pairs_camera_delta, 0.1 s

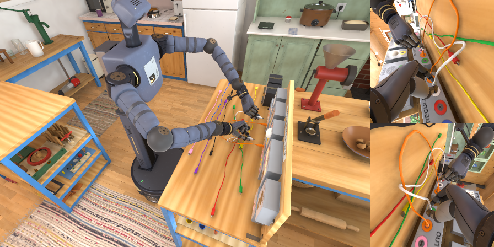R 331 73 996, 80 59 14, 38 -67 64, 2, tips 14 35 124, 16 58 126, 7 45 63, -10 43 56, -22 42 51. L 422 -42 1101, 80 59 14, 38 -67 64, 1, tips 15 -36 124, 16 -59 125, 7 -45 63, -10 -43 56, -22 -42 51. Base. Camera 1691, -7 -71 -70

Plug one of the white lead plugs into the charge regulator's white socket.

R: position x=+2 y=+0 z=-1 rotation rx=+0.0 ry=+0.1 rz=+0.0 grip=-2 thumb thumb_x=+1 thumb_y=+8 thumb_z=-2 index index_x=+1 index_y=-8 index_z=-3 middle middle_x=+0 middle_y=+0 middle_z=+1 ring ring_x=+0 ring_y=+0 ring_z=+0 little little_x=+0 little_y=+0 little_z=+1 | L: position x=+3 y=+1 z=-1 rotation rx=+0.0 ry=+0.0 rz=-0.1 grip=-1 thumb thumb_x=+1 thumb_y=-7 thumb_z=-2 index index_x=+1 index_y=+6 index_z=-2 middle middle_x=+0 middle_y=+0 middle_z=+1 ring ring_x=+0 ring_y=+0 ring_z=+0 little little_x=+1 little_y=+1 little_z=+0 | base forward=+0 left=+0 turn_left=+0.0
